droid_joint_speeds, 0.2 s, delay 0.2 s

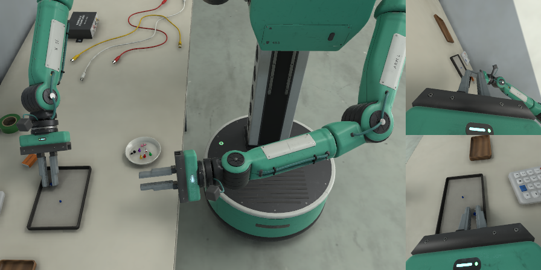R joints 54 97 -84 95 -54 15 -40, 518 -663 22, 73 12 -68, 15 -99 0, 13. L joints 53 -14 -75 60 137 -12 144, 565 -412 97, 16 -99 1, -58 -9 81, 18. Torso joints 572. Camera 1078 -270 830, -67 -1 -75, -2 100 0

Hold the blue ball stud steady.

[0.12, -0.40, 0.48, -0.28, -0.87, 1.54, 0.82, 0.89, 0.00, 0.00, 0.00, 0.00, 0.00, 0.00, 0.00, 0.84, 0.000]
